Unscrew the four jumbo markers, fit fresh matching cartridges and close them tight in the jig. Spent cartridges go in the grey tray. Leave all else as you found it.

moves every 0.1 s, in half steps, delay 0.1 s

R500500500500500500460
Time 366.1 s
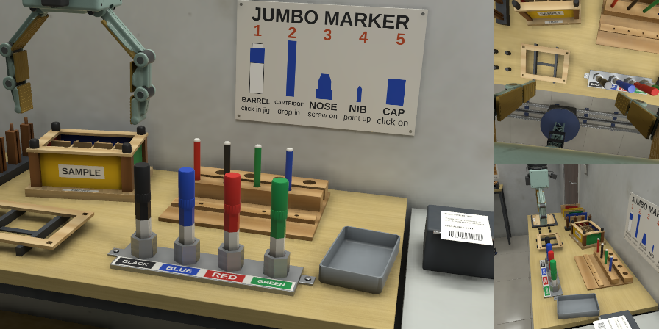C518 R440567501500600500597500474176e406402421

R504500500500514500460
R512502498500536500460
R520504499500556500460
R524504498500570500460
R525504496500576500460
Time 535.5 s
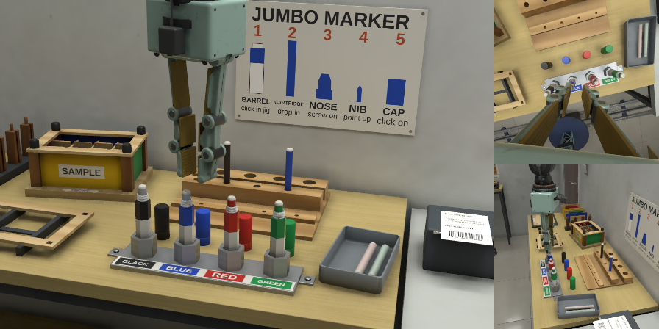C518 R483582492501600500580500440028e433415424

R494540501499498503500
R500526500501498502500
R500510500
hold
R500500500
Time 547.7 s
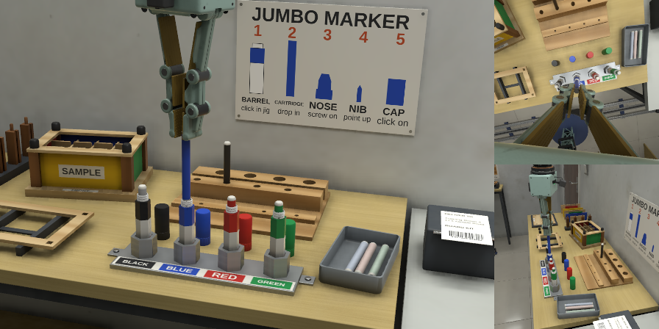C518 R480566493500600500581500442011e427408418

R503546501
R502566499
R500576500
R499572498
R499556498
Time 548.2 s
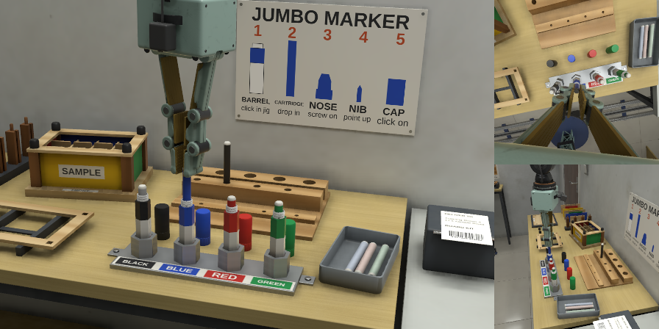C518 R481582493500600499581500442011e431414424

R500534500
R500518500
R500510500
hold
R500500500
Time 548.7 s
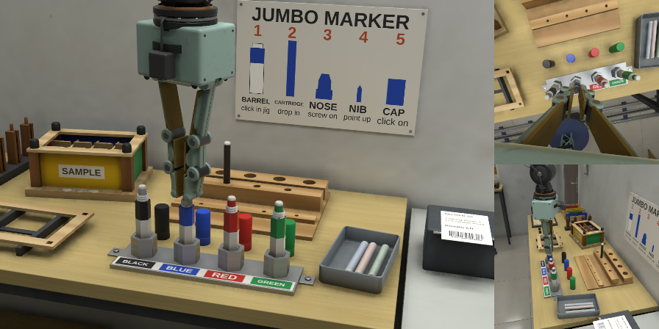C518 R481590493500600500581500442011e434418428

hold
hold
R500500500500500500517
hold
hold
hold
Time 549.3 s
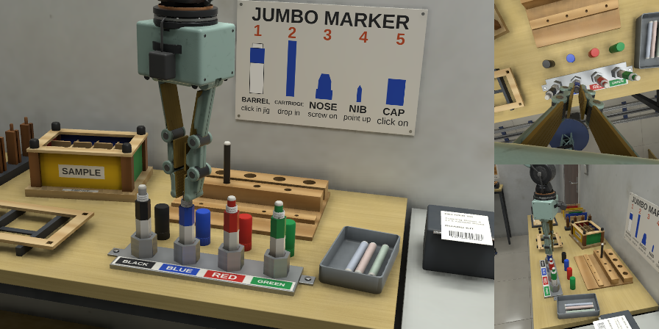C518 R481590493500600500581500442018e434418428

hold
hold
R498486501500498500500
R496462500500496500500
R484452504500496500500
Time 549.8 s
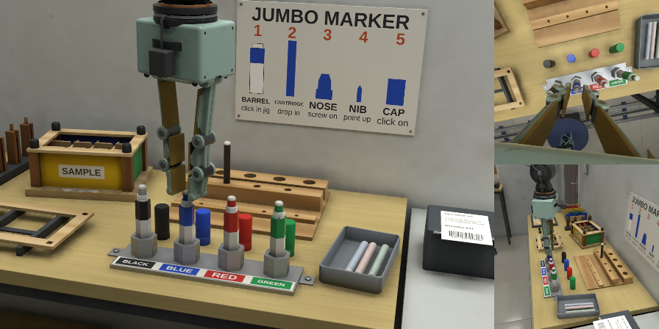C518 R480588493500600500582500443028e434418427

R465462510500496500500
R445482516498494501500
R428494518498494501500
R435514519500494500500
R457534512500494500500
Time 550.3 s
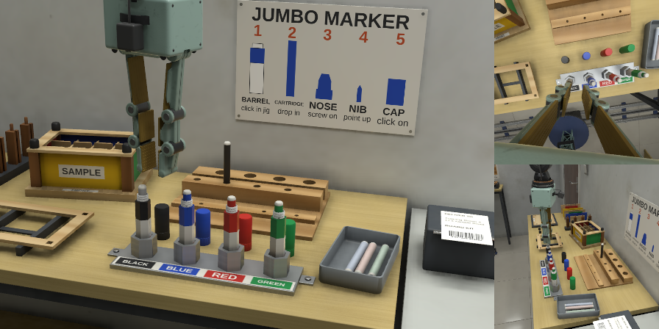C518 R467581497501600500585500447028e425412426

R480542506499496503500
R495540503
R500526500501498502500
hold
hold
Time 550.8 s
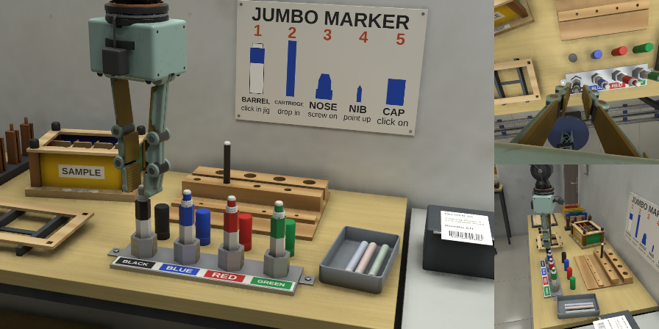C518 R463590498500600500586500450028e424416431

hold
hold
R500500500500500500480
hold
hold
hold
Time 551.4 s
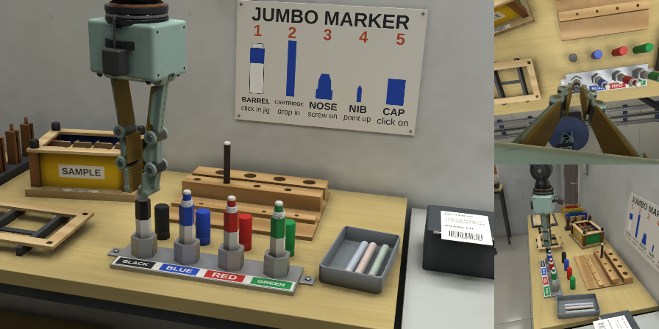C518 R463590498500600500586500450013e424416431

hold
hold
R500484500500500500496
R500454500
R500420500
R500400500
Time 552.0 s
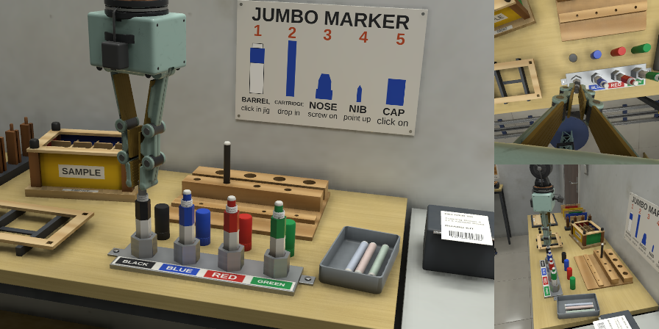C518 R463585498500600500586500450011e423414429

R502402499
R504416500500500500500
R517444498504502498500
R537476494511506494500
R562504489519510490500
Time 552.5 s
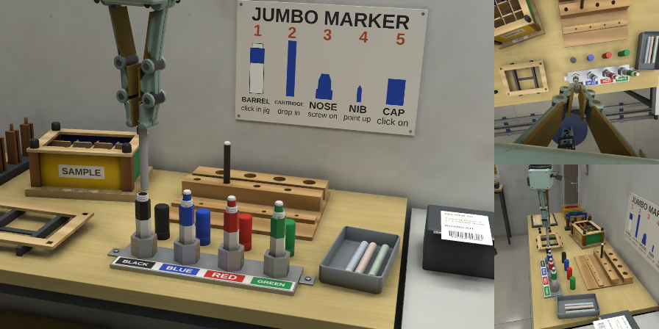C518 R464562497501600502586500449011e417403417

R587520485527512483500
R602526479531514477500
R606530477531514474500
R604530478530514472500
R607528479530516472500
